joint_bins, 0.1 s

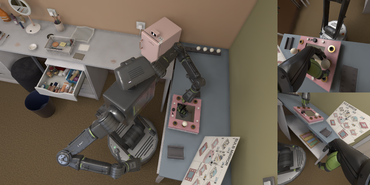R joints -40 57 21 135 86 -62 -25, 236 -243 119, -18 20 -96, 65 76 3, 26, tips 15 18 124, 15 75 126, 6 43 74, -10 40 66, -21 39 59. L joints -25 72 8 121 82 -81 -81, 260 385 85, 9 35 -93, 26 89 36, 43, tips 15 -18 124, 24 -75 125, 7 -76 125, -10 -41 63, -22 -39 57. Torso joints 442. Base. Camera 406 -414 1441, -31 38 -87, 78 62 0

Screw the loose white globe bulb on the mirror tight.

128 128 128 128 128 128 128 70 128 128 128 128 128 128 128 128 128 128 128 128 128 128 128 123 120 137 130 119 131 165 113 128 128 128 128 128 128 128 128 128 128 128 128 128 128 128 128 128 128 128
